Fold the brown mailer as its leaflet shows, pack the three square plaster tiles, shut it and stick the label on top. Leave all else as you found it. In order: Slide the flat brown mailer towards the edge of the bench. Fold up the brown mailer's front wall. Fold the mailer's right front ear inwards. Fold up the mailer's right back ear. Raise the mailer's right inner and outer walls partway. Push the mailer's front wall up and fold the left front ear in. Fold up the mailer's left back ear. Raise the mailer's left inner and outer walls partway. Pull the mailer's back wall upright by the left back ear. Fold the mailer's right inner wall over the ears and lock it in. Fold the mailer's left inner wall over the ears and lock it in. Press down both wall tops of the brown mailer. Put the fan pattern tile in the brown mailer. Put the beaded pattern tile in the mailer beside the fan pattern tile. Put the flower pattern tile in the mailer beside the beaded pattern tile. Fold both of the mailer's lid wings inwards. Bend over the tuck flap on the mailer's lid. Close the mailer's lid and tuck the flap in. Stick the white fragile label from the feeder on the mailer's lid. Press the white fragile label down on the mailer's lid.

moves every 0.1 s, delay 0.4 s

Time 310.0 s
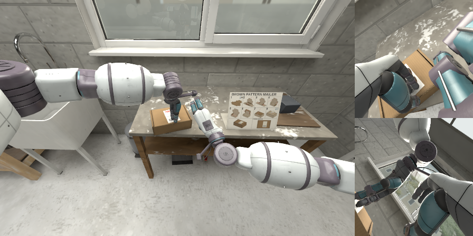C543 R528601371500529596454415526070t521513653i530603654m506603654e649587274 L495619382502598480510480403042t521475654i532412657m506412656e393537314 E496543

R507502489 L453489491505526497500t501499500i499500500e450502459
L454489491505526497500e454501458
L453488491505526497500t500499500e459501458
L452489492504526497500
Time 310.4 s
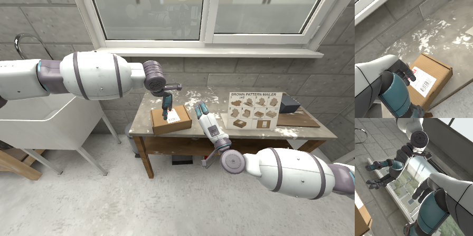C543 R532602364500529596454415526070t521513653i530603654m506603654e654585269 L480609379499599486481486403071t521488653i531396654m506397654e373534301 E496543

L452488492504526497500
L452490492504525498500
L466491494503518498500
R501500500 L484496498
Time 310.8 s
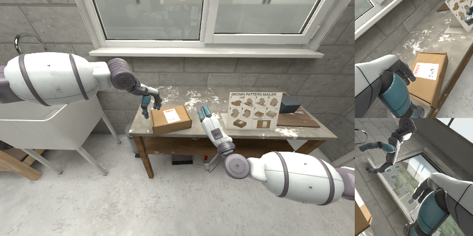C543 R533602362500529596454415526070t521513653i530603654m506603654e654584269 L461604376498600494446494416070t521488653i530396654m506397655e356535284 E496543

hold
L501501501500500500500
hold
hold
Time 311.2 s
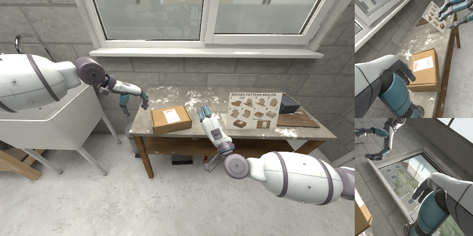C543 R533603362500529596454415526070t521513653i530603654m506603654e655585269 L445600373500600501424500435070t521487653i530396654m506397654e349538273 E496543

hold
hold
hold
hold
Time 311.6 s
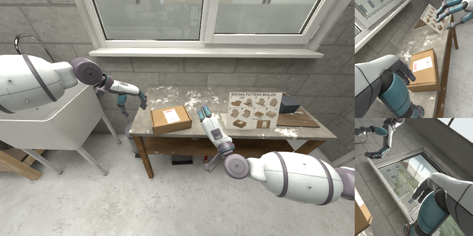C543 R533603362500529596454415526070t521513653i530603654m506603654e654585268 L445601373500600501424501435070t521487653i530396654m506397654e348538273 E496543

hold
hold
hold
hold
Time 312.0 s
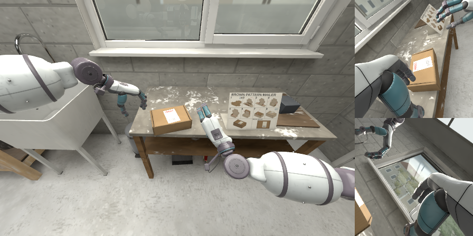C543 R533603362500529596454415526070t521513653i530603654m506603654e654585268 L445601373500600501424500435070t521487653i530396654m506397654e348538273 E496543

hold
hold
hold
hold
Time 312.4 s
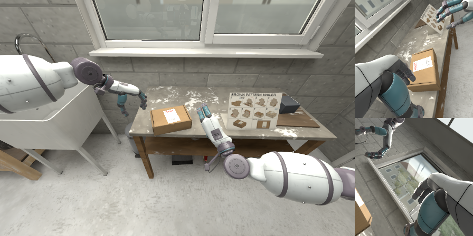C543 R534603362500529596454415526070t521513653i530603654m506603654e654585269 L445601373500600501424501435070t521487653i530396654m506397654e348538273 E496543

hold
hold
hold
hold
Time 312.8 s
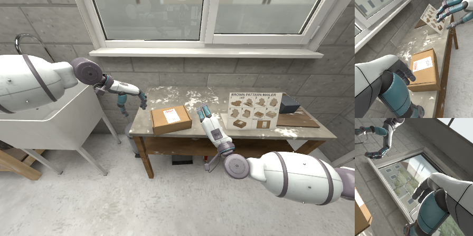C543 R534603362500529596454415526070t521513653i530603654m506603654e654585269 L445601373500600501424501435070t521487653i530396654m506397654e348538273 E496543

done
